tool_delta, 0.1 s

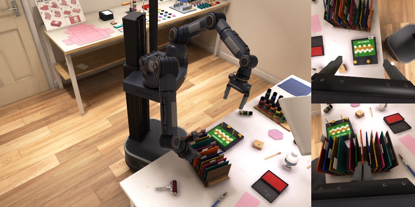R 204 950 755, 64 72 26, 38 0 -93, 3. L 413 829 1010, -22 94 -26, -45 14 88, 110. Base. Camera 1826, 0 64 77, 100 0 0

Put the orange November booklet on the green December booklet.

R521500442501504508497 L500500500500500500500 B500500500
